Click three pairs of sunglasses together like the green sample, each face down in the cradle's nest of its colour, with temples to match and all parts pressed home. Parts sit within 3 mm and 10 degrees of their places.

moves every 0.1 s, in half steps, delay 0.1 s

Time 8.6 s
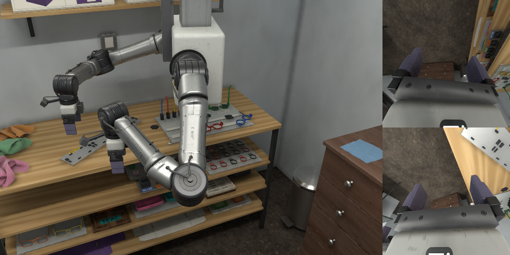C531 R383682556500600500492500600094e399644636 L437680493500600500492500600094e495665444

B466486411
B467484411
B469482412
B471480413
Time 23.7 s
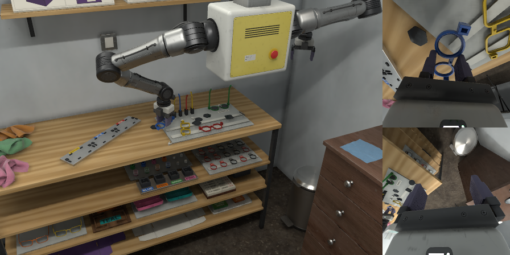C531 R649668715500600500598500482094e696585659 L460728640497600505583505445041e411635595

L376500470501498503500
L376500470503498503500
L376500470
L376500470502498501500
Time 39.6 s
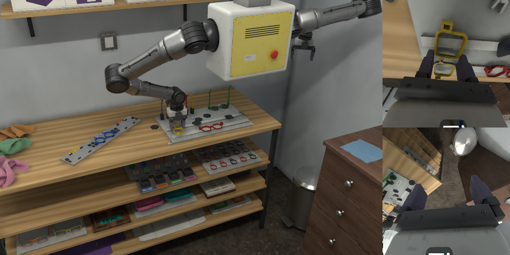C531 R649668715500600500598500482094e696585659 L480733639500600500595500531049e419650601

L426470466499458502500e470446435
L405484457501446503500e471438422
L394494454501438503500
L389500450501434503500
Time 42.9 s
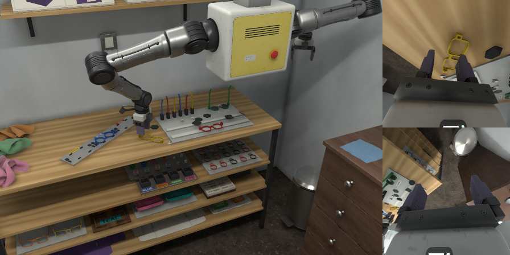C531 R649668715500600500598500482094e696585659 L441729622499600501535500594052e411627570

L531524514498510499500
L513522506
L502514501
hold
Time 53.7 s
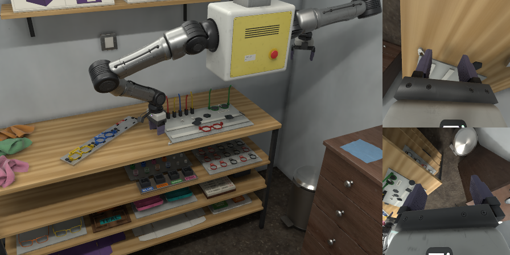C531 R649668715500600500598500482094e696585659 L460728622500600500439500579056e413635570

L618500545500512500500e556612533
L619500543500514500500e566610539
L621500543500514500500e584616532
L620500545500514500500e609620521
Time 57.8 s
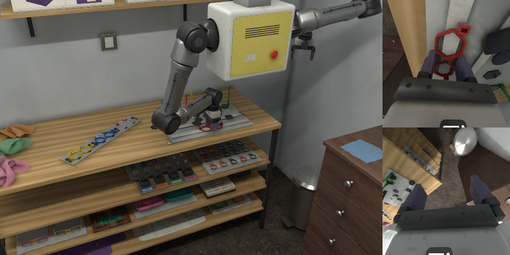C531 R649668715500600500598500482094e696585659 L525738646500600500460500592044e471692585

L489470500500508500500
L475460502500516500500e467490512
L452462505502530501500e442480518
L431472509501544503500e420468518
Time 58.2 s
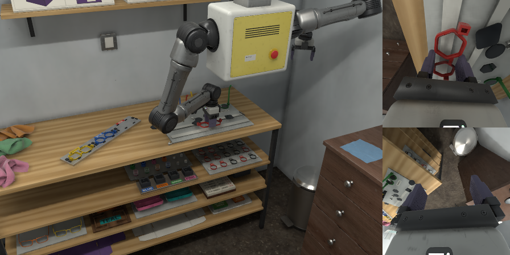C531 R649668715500600500598500482094e696585659 L522731646500600500468500595044e468691586

L411484509501554503500e408456512
L402494510501560503500e403444508
L398500508501564503500e404438504
L400500509499566502500e410434502
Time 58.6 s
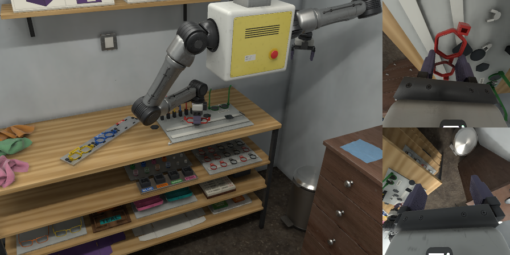C531 R649668715500600500598500482094e696585659 L503728648499600502508498600044e449682588

L400500509499564502500e418432499
L399500511501564503500
L398500510501566503500
L398500510501564503500
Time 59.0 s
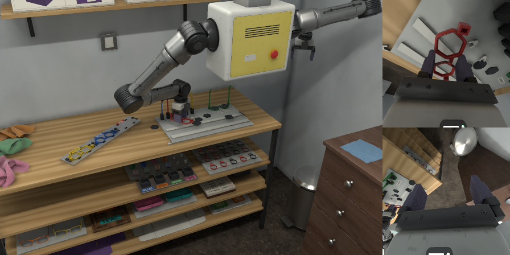C531 R649668715500600500598500482094e696585659 L482728650498600503553499585044e432668588

L399500511500564504500
L400500509500566504500
L400500509500566504500
L398500508500566504500
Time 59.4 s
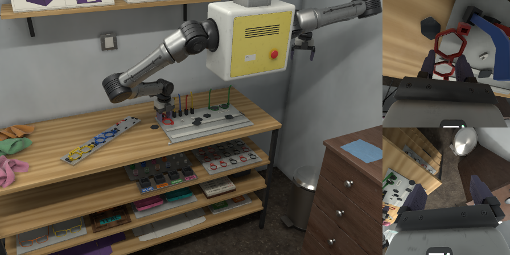C531 R649668715500600500598500482094e696585659 L461728652497600504586500551044e421655586

L398500510500566504500
L399500511499564506500
L400500509499564506500
L402500510499564506500
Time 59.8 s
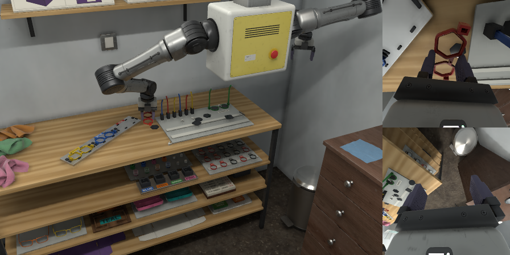C531 R649668715500600500598500482094e696585659 L439728654496600506600504506044e415644584

L405500509498562506500
L414500508498556506500
L427504508500548504500e492482509
L439512506500540504500
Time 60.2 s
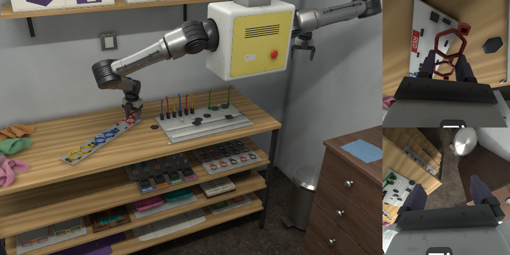C531 R649668715500600500598500482094e696585659 L420728656495600507593507465044e413639584

L457518503499530502500
L475524502499518502500
L488520502499508502500
L497516501
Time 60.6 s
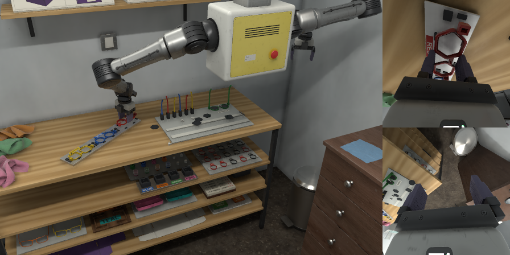C531 R649668715500600500598500482094e696585659 L412732656495600507585508448044e412638587

hold
hold
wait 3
L500506500502502501500
L500514500
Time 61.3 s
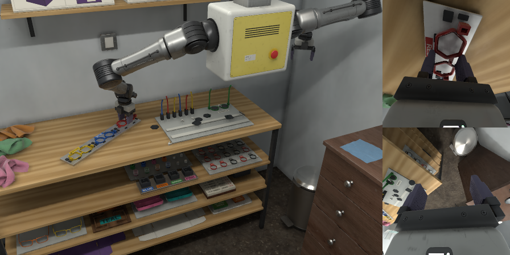C531 R649668715500600500598500482094e696585659 L412734656495600507585508447044e413639587

L500518500503500499500
L500516500
L499508497
L501504494
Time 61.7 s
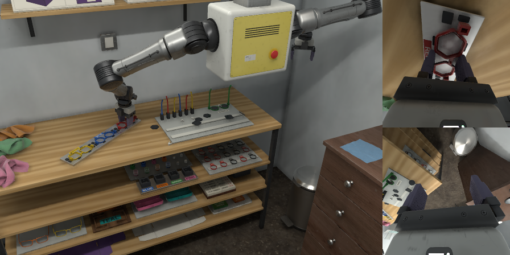C531 R649668715500600500598500482094e696585659 L412737657495599509584509447044e413641588

L501502494496500498500
L499506497492500494500
L501506498488500493500
L500506500490502493500
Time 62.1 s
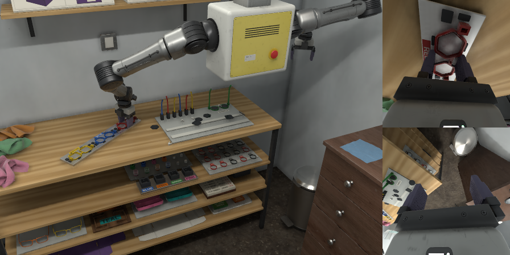C531 R649668715500600500598500482094e696585659 L411738656497600506585506447044e413641589

hold
L500502500498500499500
L500502500
hold
hold
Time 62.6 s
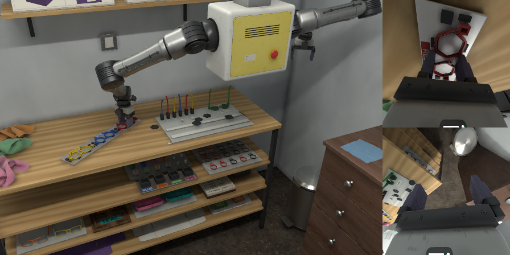C531 R649668715500600500598500482094e696585659 L411738656500600501585501447044e414642591

L500502500501500498510
L500502500501500498508
hold
hold
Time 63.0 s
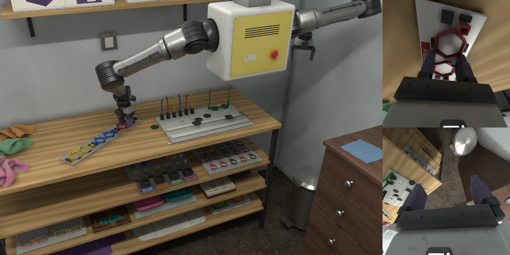C531 R649668715500600500598500482094e696585659 L411738656500600501585500447044e414642591

hold
hold
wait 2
L500494500
L500486500
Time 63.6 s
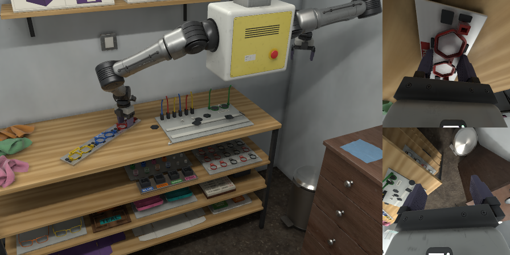C531 R649668715500600500598500482094e696585659 L411739656500600501585500447052e414642591

L507474499
L519462497
L544458493500502500500
L573464488
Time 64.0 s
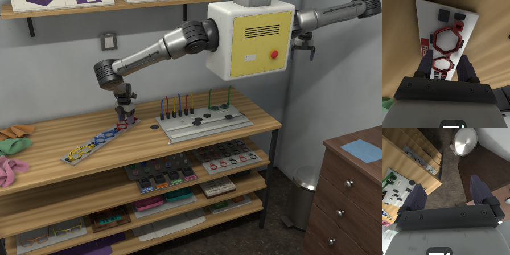C531 R649668715500600500598500482094e696585659 L413734656500600501585500447052e413640589

L600476485500502500500
L617490481500504500500
L627498479498504499500
L631502478498504499500e512528514
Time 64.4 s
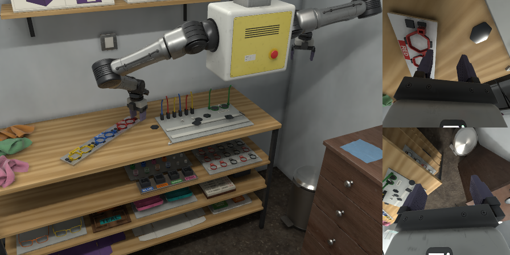C531 R649668715500600500598500482094e696585659 L432728653500600502583501445052e413639585

L631502480
L629500479500504500500
L630500478498504499500
L630500478498504499500
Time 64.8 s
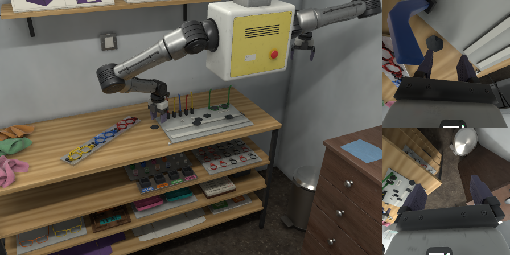C531 R649668715500600500598500482094e696585659 L460728648500600501582501443052e416646589

L629502479500504500500
L629502479500504500500
L626500485498504499500e556568546
L620500495498504499500e562564553
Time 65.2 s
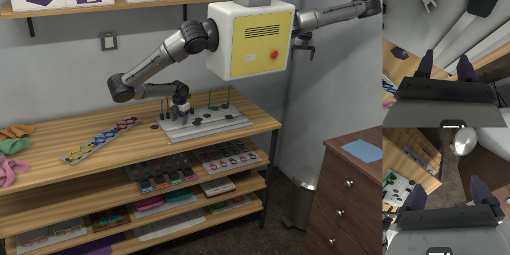C531 R649668715500600500598500482094e696585659 L487728644500600501580501441052e425660595

L598500516e561554555
L563500540500502500500
L527502559
L494506565500502500500
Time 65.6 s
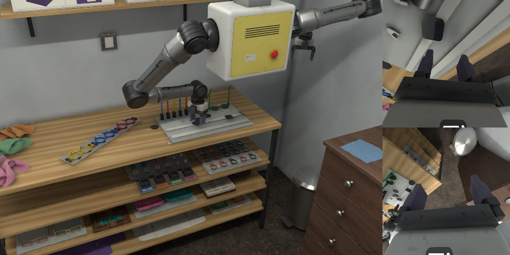C531 R649668715500600500598500482094e696585659 L508728647500600500579500439052e437671607

L482510551
L485510530
L494508515
hold
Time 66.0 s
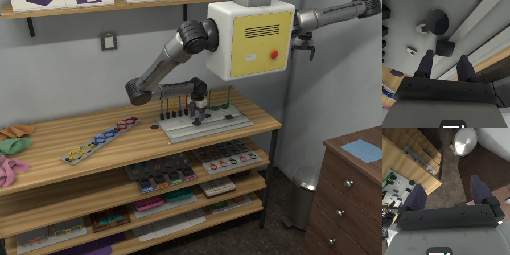C531 R649668715500600500598500482094e696585659 L506730658500600500579500438052e439671613

hold
hold
hold
hold
L500516500500500500497
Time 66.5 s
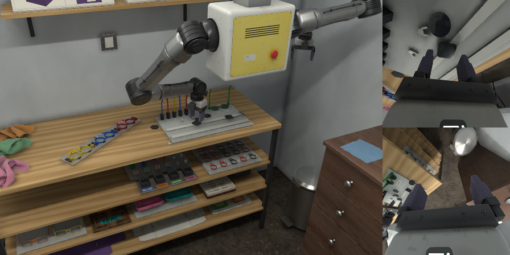C531 R649668715500600500598500482094e696585659 L506730658500600500579500438052e439671613

L500532500
L500538500
L500534500
L500520500
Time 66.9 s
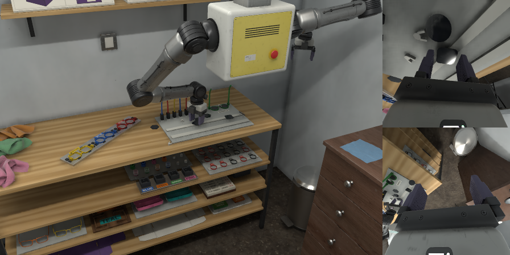C531 R649668715500600500598500482094e696585659 L505736658500600500579500438049e440672612

hold
L500500500
hold
hold
hold
L500500500500500500495
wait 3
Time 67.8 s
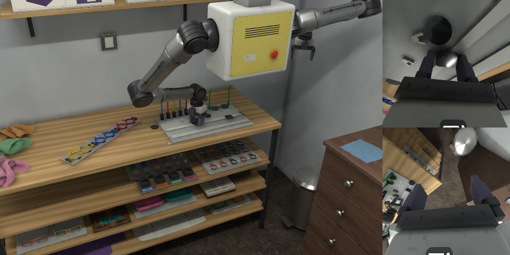C531 R649668715500600500598500482094e696585659 L505738658500600500579500438045e441673612

L499500502500500500495
hold
L500500500500498500495
hold
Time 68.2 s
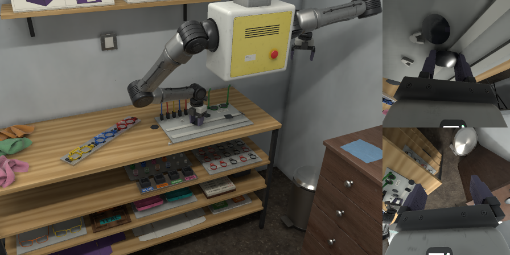C531 R649668715500600500598500482094e696585659 L505738658500600500578500438041e441673612

hold
hold
L500492500
L498480499
L487466494
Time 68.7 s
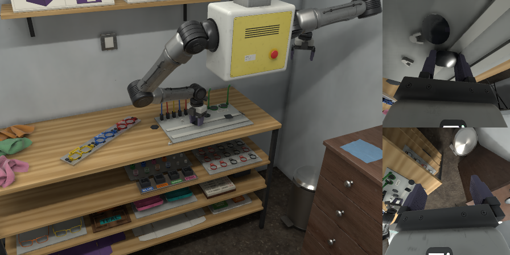C531 R649668715500600500598500482094e696585659 L506738658500600500578500438041e441673612

L470460485
L443462471
L421470457500498500500e436448446
L401486446e431438429
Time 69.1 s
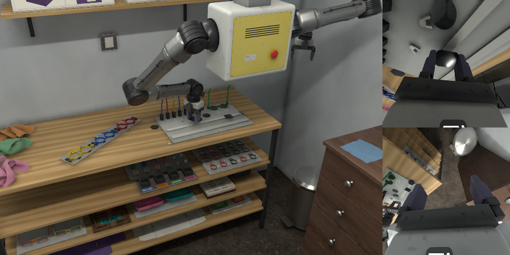C531 R649668715500600500598500482094e696585659 L499730655500600500579500439041e434668608

L391496440500498500500e434430417
L387500438498498499500
L385500437498498499500
L385502439500498500500
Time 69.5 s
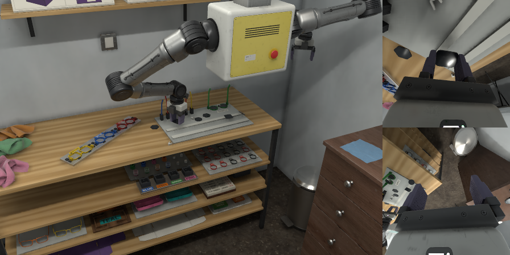C531 R649668715500600500598500482094e696585659 L477728643500600500580500440041e420654591

L385500437
L387500438500496500500
L386500440
L386500440
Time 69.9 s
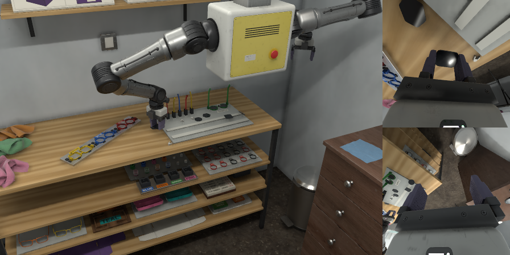C531 R649668715500600500598500482094e696585659 L453728630500600500581500441041e413637575

L386500440499498502500
L385500439
L385500439500498500500
L385500437500496500500
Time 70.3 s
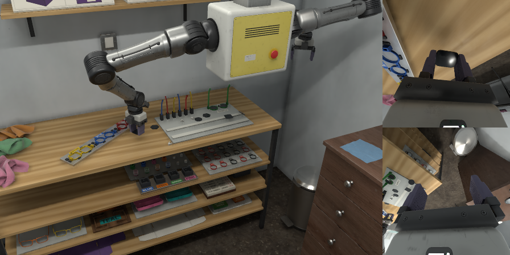C531 R649668715500600500598500482094e696585659 L429728617500600500582500443041e411623564

L387500438
L389500439500498500500
L386500440
L385500439500498500500
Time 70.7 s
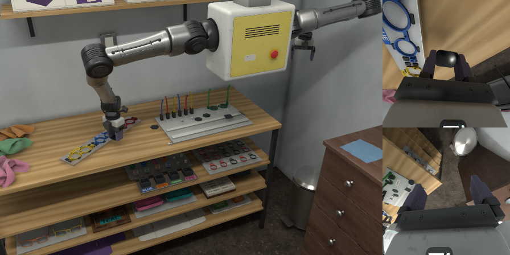C531 R649668715500600500598500482094e696585659 L405728604500600500583499444041e412615558

L386500440
L395500441499498502500
L401502446
L415506455500498500500
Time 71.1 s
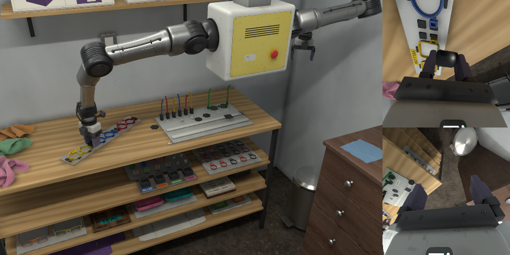C531 R649668715500600500598500482094e696585659 L382728591500600500584500446041e412614558

L429510463
L451518472
L472524484
L487524494
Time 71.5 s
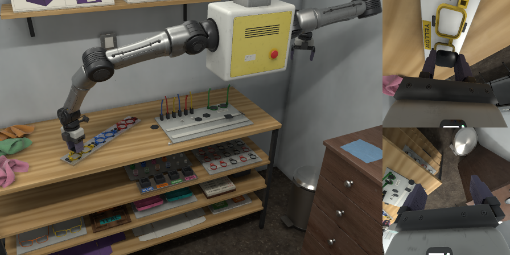C531 R649668715500600500598500482094e696585659 L366730582501600500585499447041e412620561

L496516498e499512513
L500508500
hold
hold
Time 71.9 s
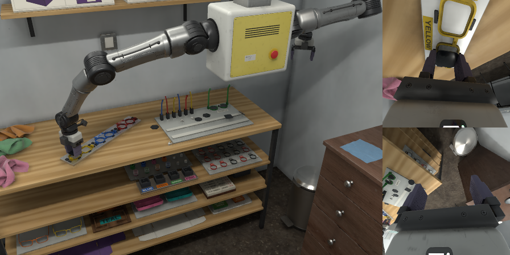C531 R649668715500600500598500482094e696585659 L364734582500600500585500447041e412624563

hold
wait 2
L501508498
L503514497502502501500
L503516499
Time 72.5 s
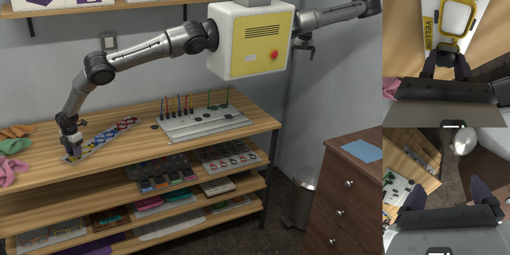C531 R649668715500600500598500482094e696585659 L364734582500600500585500447041e412624563

L502514501
L500508500
hold
hold
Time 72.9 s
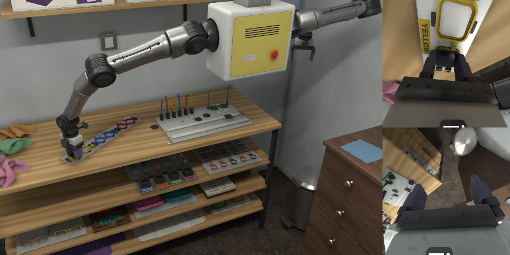C531 R649668715500600500598500482094e696585659 L365737582500600500584500446041e412627564

L500500500500502500510
L500500500500502500506
L500500500500500500500
hold
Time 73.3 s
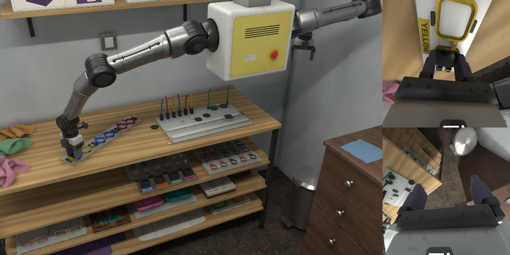C531 R649668715500600500598500482094e696585659 L365737581500600501584500445044e412627564

hold
hold
L504498500
L513490501505500498500
L525488498509500493500
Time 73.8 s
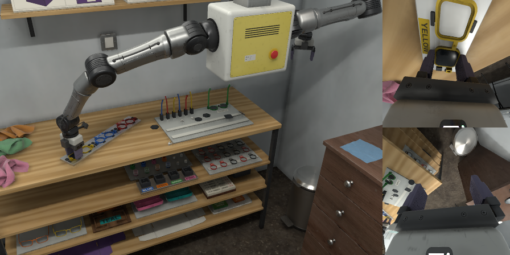C531 R649668715500600500598500482094e696585659 L365737581500600501584500445047e412626564

L537492496516500489500
L538502499516500489500
L524510500509500493500
L511512500504500495500
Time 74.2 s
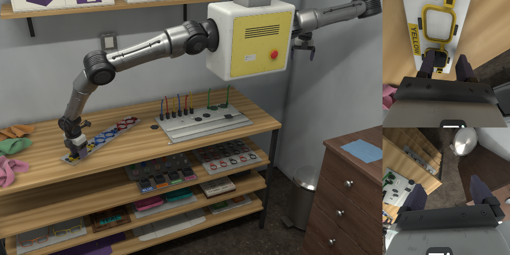C531 R649668715500600500598500482094e696585659 L372736581506599510584500445047e413623560

hold
hold
L504506502500500500500
hold
